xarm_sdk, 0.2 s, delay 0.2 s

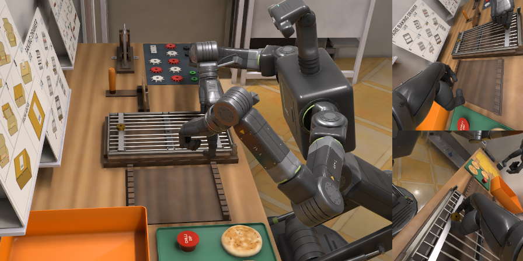R 370 0 894, 0 2 -100, -10 99 2, 11, tips 15 29 124, 15 66 125, 7 45 63, -10 43 56, -22 42 51. L 467 340 1006, 0 0 -100, -65 76 0, 11, tips 18 -29 107, 17 -65 108, 6 -44 74, -10 -40 66, -22 -39 59. Base. Camera 639 1454 1803, -12 -83 -54, -99 11 5
right.set_servo_cartesian([370.0, 0.4, 893.6, 178.9, 0.1, -174.3])
right.set_gripper_position(98)
right.move_thumb(14.9, 29.3, 123.7)
right.move_index(15.3, 65.6, 125.0)
right.move_middle(6.6, 45.2, 62.6)
right.move_ring(-9.7, 43.1, 55.6)
right.move_little(-22.0, 42.1, 50.7)
left.set_servo_cartesian([466.7, 339.6, 1006.1, -179.9, -0.1, -139.2])
left.set_gripper_position(93)
left.move_thumb(17.9, -28.8, 106.6)
left.move_index(17.5, -65.0, 107.5)
left.move_middle(6.1, -43.5, 73.9)
left.move_ring(-9.8, -40.0, 65.9)
left.move_little(-21.7, -39.1, 59.2)
base.move(0.0, 0.0, 0.0)

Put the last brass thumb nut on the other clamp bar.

right.set_servo_cartesian([369.6, 0.0, 885.9, 178.9, 0.1, -174.3])
right.set_gripper_position(0)
right.move_thumb(15.9, 38.2, 121.4)
right.move_index(16.5, 56.7, 122.9)
right.move_middle(6.6, 44.4, 63.1)
right.move_ring(-9.8, 43.3, 55.4)
right.move_little(-21.3, 41.3, 51.5)
left.set_gripper_position(96)
left.move_thumb(17.9, -29.1, 107.4)
left.move_index(17.4, -65.3, 107.9)
left.move_middle(6.6, -43.7, 73.9)
left.move_ring(-9.8, -39.7, 65.8)
left.move_little(-21.5, -39.1, 59.2)
base.move(0.0, -0.1, 0.0)
